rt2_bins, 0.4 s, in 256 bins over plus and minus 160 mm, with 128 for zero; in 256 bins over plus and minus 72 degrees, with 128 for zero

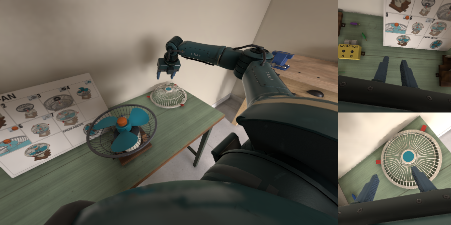R 611 -433 190, 47 -8 -88, -37 -92 -11, 74. L 484 296 267, 54 -8 -84, -14 -99 0, 27. Base. Head -38 43. Camera 94 -51 506, 57 -45 -69, -62 -78 0

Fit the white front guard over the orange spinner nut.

0 153 87 103 117 122 143 83 128 128 128 128 128 128 193 128 128 128 128 128
